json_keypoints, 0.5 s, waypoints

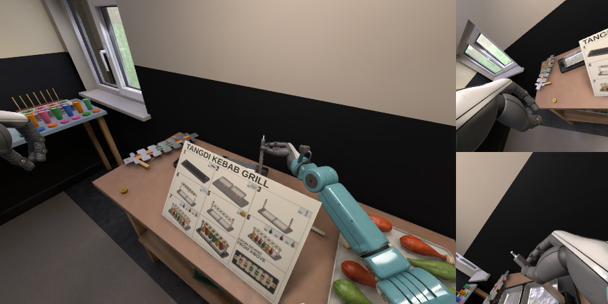R 684 -199 180, 56 82 -13, 81 -57 -11, 0, tips 17 36 124, 18 57 125, 6 45 63. L 491 370 323, 0 0 -100, -100 0 0, 10, tips 15 -35 125, 21 -59 125, 4 -59 125. Base. Head -6 36. Camera 154 -9 563, 80 -8 -59, -10 -99 0
{"right": {"points": [617.3, -297.4, 195.8, 676.2, -193.3, 181.5, 692.5, -204.8, 179.3], "thumb": [17.3, 35.9, 123.8], "index": [18.0, 57.1, 125.4], "middle": [6.4, 44.8, 63.2]}, "left": {"points": [491.0, 369.9, 443.0, 476.2, 369.7, 323.1, 505.7, 369.6, 323.0], "thumb": [15.0, -34.5, 124.7], "index": [20.9, -58.8, 124.9], "middle": [3.7, -59.4, 125.2]}, "base": [0.0, 0.0, 0.000], "head": [-0.101, 0.635]}

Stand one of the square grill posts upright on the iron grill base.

{"right": {"points": [618.5, -299.1, 186.8, 676.7, -194.1, 177.2, 693.6, -205.5, 176.8], "thumb": [20.1, 52.0, 117.7], "index": [19.0, 40.9, 119.1], "middle": [6.4, 44.8, 63.1]}, "left": {"points": [490.9, 369.9, 443.1, 475.9, 369.7, 323.1, 505.8, 369.7, 323.1], "thumb": [15.1, -34.7, 124.8]}, "base": [0.1, 0.1, 0.000]}
